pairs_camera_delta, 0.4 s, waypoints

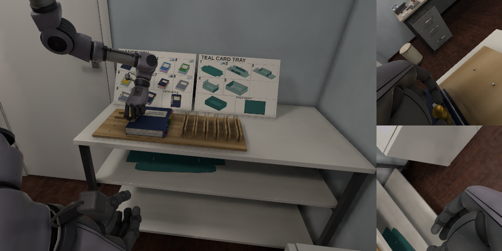R -103 138 378, 14 -26 96, 29 94 21, 16, tips 15 31 124, 22 62 125, 5 62 125, -12 63 122, -31 63 109. L -228 -28 934, -6 87 49, 22 -47 86, 12, tips 15 -27 108, 22 -63 109, 5 -44 64, -12 -43 57, -28 -40 52. Base. Camera 491, 5 -88 -48

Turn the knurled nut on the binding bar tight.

R: position x=+0 y=+0 z=+0 rotation rx=+0.0 ry=+0.1 rz=+0.0 grip=+1 thumb thumb_x=+0 thumb_y=+0 thumb_z=+0 index index_x=+0 index_y=+1 index_z=+0 middle middle_x=+0 middle_y=+0 middle_z=+1 ring ring_x=+0 ring_y=+0 ring_z=+0 little little_x=+0 little_y=+0 little_z=+0 | L: position x=+1 y=-1 z=+2 rotation rx=+2.3 ry=-44.3 rz=-25.1 grip=+1 thumb thumb_x=+1 thumb_y=+0 thumb_z=+0 index index_x=+0 index_y=-3 index_z=+0 middle middle_x=+0 middle_y=+1 middle_z=+10 ring ring_x=+0 ring_y=+3 ring_z=+9 little little_x=+0 little_y=+2 little_z=+7 | base forward=+0 left=+0 turn_left=+0.0
